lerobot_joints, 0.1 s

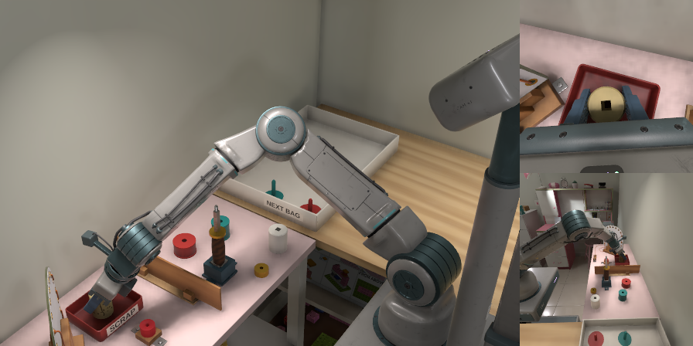R joints 5 57 56 94 -93 43 -105, 649 327 46, 53 18 -83, 33 -94 0, 45. Torso joints 431. Camera -249 966 1108, 48 -66 -58, -81 -58 -1
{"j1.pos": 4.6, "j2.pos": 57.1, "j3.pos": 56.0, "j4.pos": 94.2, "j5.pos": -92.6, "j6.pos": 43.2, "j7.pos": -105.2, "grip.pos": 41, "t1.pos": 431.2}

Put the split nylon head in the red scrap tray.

{"j1.pos": 4.3, "j2.pos": 57.5, "j3.pos": 55.5, "j4.pos": 94.3, "j5.pos": -93.3, "j6.pos": 42.9, "j7.pos": -104.4, "grip.pos": 32, "t1.pos": 431.2}
